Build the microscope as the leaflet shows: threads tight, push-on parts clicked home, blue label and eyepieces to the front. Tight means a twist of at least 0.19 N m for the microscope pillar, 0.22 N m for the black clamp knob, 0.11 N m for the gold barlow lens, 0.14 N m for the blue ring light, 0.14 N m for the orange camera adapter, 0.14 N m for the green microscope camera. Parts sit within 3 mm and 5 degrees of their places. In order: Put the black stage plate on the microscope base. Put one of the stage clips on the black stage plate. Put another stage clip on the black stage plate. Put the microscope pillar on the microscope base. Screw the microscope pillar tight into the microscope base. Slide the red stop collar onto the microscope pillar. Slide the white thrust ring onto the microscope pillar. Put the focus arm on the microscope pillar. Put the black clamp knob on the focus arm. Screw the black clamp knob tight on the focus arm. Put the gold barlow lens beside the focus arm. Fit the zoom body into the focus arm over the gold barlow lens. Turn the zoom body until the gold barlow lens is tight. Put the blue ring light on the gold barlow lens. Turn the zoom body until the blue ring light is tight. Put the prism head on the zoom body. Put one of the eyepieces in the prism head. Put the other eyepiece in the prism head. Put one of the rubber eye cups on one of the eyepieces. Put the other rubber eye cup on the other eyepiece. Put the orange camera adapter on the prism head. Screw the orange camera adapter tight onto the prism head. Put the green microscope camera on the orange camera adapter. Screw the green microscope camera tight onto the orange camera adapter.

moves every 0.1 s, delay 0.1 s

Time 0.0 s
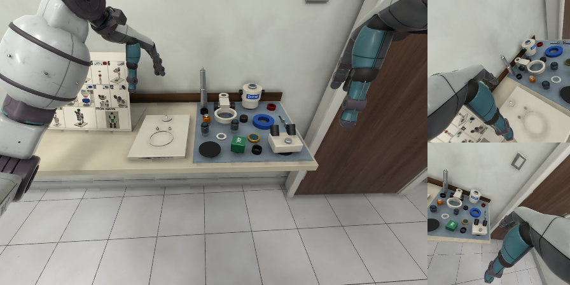C541 R556542325500600500539500592119t521487652i530630654m506630655e637542257 L443562397500600500460500408119t521514652i530370654m506370654e373586318 E523542

hold
B502500504
B507500516
B513501532
B519501547
B524502559
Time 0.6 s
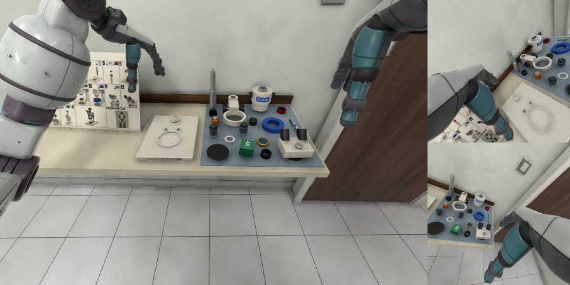C541 R556542325500600501539500592119t521487652i530630654m506630655e638542254 L443562397500600500460500408119t521514652i530370654m506370654e374586319 E523542

B527502567
B529502570
B529502570
B527502566
B523502558
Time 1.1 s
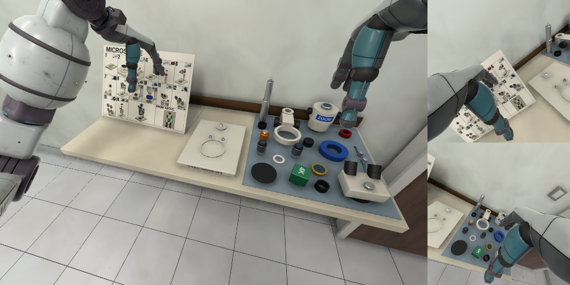C541 R556542325500600500539500592119t521487652i530630654m506630655e638542252 L443562397500600500460500408119t521514652i530370654m506370654e375586319 E523542

B519501546
B513501533
B506500517
hold
hold
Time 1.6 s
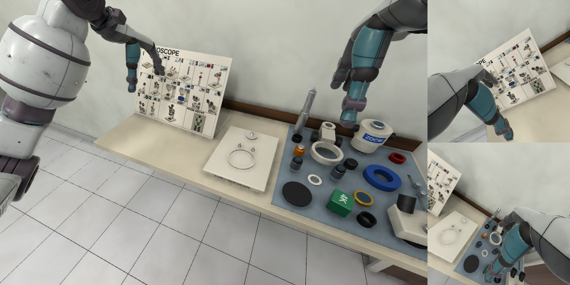C542 R556542325500600500539500592119t521487652i530630654m506630655e637542257 L443562397500600500460500408119t521514652i530370654m506370654e373586317 E523542

hold
hold
hold
hold
hold
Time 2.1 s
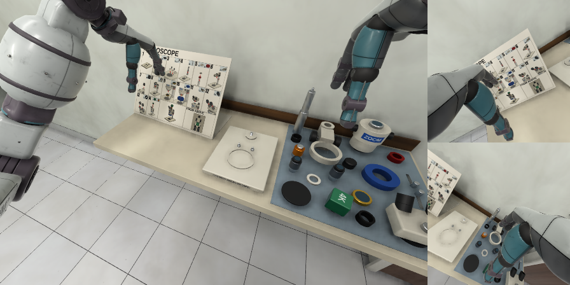C541 R556542325500600500539500592119t521487652i530630654m506630655e637542257 L443562397500600500460500408119t521514652i530370654m506370654e373586317 E523542

hold
hold
hold
R500498500 L500498500
R500492499e498494500 L500491499e496489498
R500484499e498487498 L500484499e494479496
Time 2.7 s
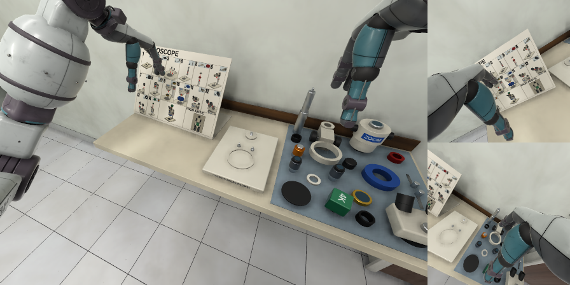C541 R556542325500600500539500592119t521487652i530630654m506630655e637542257 L443562397500600500460500408119t521514652i530370654m506370654e373586318 E523542

R499478499e497481497 L499477499e494473496
R499474499e497479498 L499474499e496472498
R500472500e496478499 L500472500e497472499
R501475501e497479499 L500474501e498474499
R501480500e498481497 L501479501e498478498
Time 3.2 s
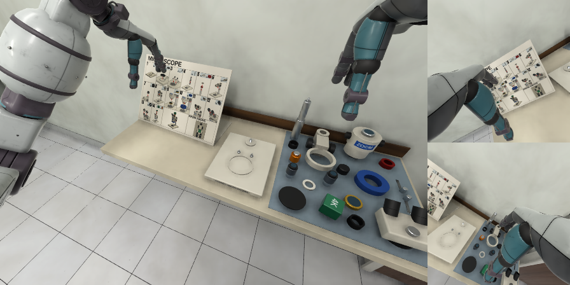C541 R558540328500600500539500592119t521487652i530630654m506630655e637544260 L444560399500600500460500408119t521514652i530370654m506370654e372584320 E523542

R500481500e498482497 L501481500501500500500e498480497
R500479500501500500500e498481498 L500479500e498479498
R500480500e498483499 L499480500e499480498
R500482500e498483498 L500482500e499480498
R500481501e498482498 L501482500e499479498
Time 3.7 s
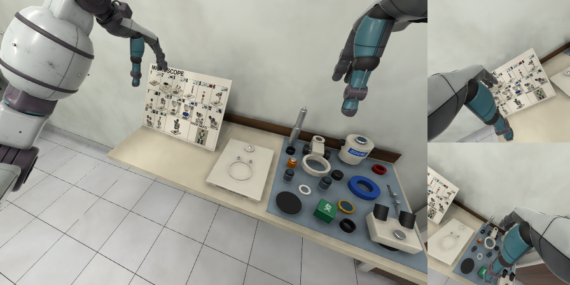C541 R559540330500600501539499592119t521487652i530630654m506630655e637545261 L445560402500600501460501408119t521514652i530370654m506370654e372583322 E523542

R500480500e498481499 L500481500e499478498
R500480500e497482499 L500480500e499478498
R500483500e498483498 L500482500e498479497
R500489501e499486496 L500489501499500500500e497483496
R500497501499500500500 Le498491497
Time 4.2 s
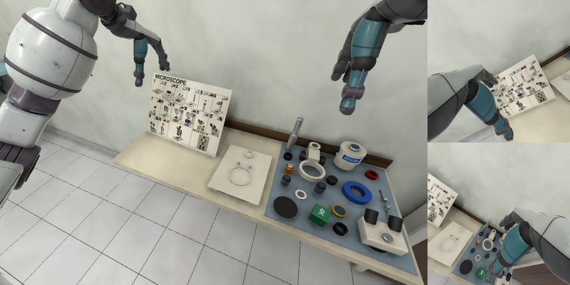C541 R560541333500600501539499592119t521487652i530630654m506630655e637546262 L447561404500600501460501408119t521514652i530370654m506370654e373583323 E523542

L500501501
hold
R500499500
hold
L500499499 E499500
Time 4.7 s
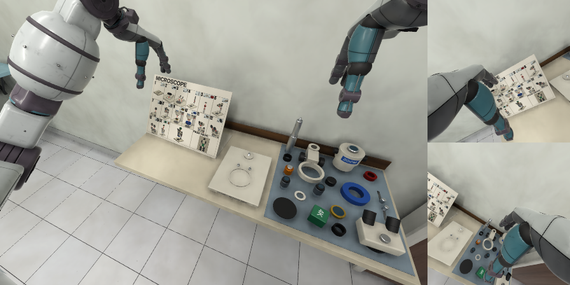C541 R560543333500600500539500592119t521487652i530630654m506630655e637546262 L447563405500600500460500408119t521514652i530370654m506370654e373582323 E523542

E484501
E456502
E426503
E409504
E414504
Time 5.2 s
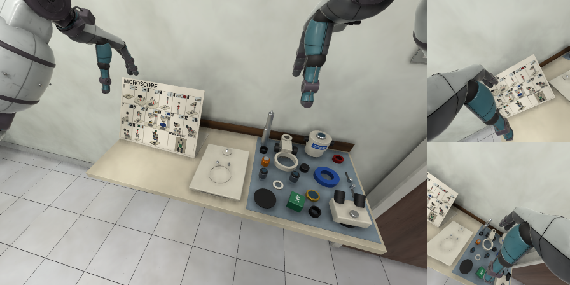C542 R538543344500600500520500598119t521487652i530630654m506630655e627546289 L413563392500600500479500402119t521514652i530370654m506370654e357582296 E512542

E440503
hold
hold
hold
hold
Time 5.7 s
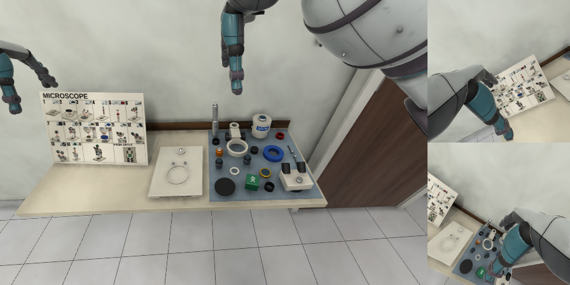C543 R507542350500600500494500600119t521487652i530630654m506630655e608546320 L374562364500600500505500400119t521514652i530370654m506370654e344582258 E497543

hold
hold
hold
hold
Li501500500m501500500
Li503500500m502500500
Li503500500m503500500
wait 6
Ri501500500m501500500
Ri503500500m502500500
Ri503500500m503500500
hold
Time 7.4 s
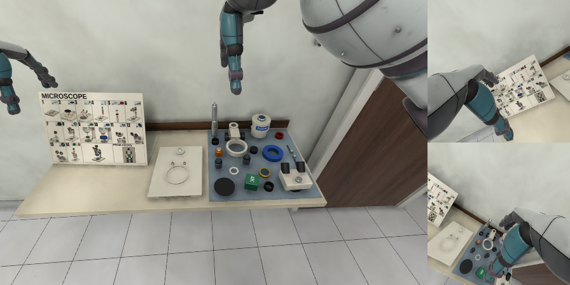C543 R507542350500600500494500600119t521486652i531629654m507630655e607546321 L374562364500600500505500400119t521514652i533371654m509370654e344582258 E497543

hold
hold
hold
R500523500500494500500t500501500i501496501m500499500e520500489 L516512491501499493500t500499500i501504501m500501500
R501547500500487500500t500504501i501493501m500496500e539501477 L533524482502497485500t500496501i501507501m500505500
R503557499500485500500t500507501i500490501m500492500e537514476 L541530478502497482500t500493501i500510501m500508500
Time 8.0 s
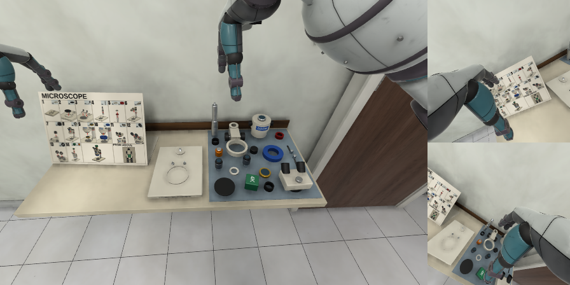C543 R507549350501600500488500599119t521487652i534627654m509630654e611546319 L379566362507600501506501400119t521513652i534373654m509371654e344584256 E497543

R503556498500485501500t500508501i500495500m500490500e529528478 L541528478502497483500t500491501i500510500m500510500
R501559499500485501500t500507501i500496500m500495500e523535479 L540530479502497483500t500490501i500510500m500510500
R501558500500484501500t500505500i500497500m500495500e521534478 L540531479502497482500t500490500i500510500m500510500
R501558500500484501500t500502500i500499500m500499500e521532477 L540531478501497482500t500489500i500510500m500511500
R502557499500485501500t500512501i500495500m500493500e519529477 L540530478501497482500t500490500i500510500m500511500
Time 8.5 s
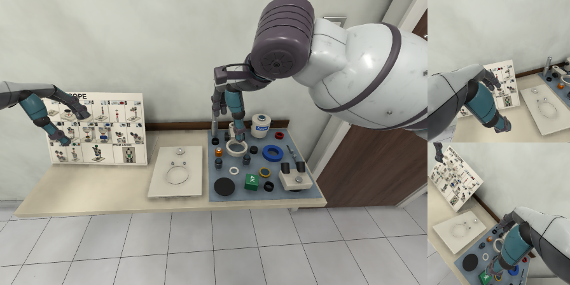C543 R508579350501600500459500591100t522498653i534617655m509619654e625558307 L402581350538592507513503401089t522498654i534390655m509386654e351606242 E497543

R502558499500485501500t500501500i500499500m500498500e517528477 L541530478502497482500t500490500i500510500m500511500
R502558499500485501500t500507500i500497500m500496500e516526477 L541531479502497482500t500490500i500510500m500511500
R502558499500485501500t500496499i500502500m500501500e514524478 L540531479501497483500t500490500i500511500m500511500
R501558499500484501500e510522481 L537530480501498484500t500491500i500511500m500511500
R501558499500484500500e507523483 L524519487501499490500t500491500i500506500m500510500
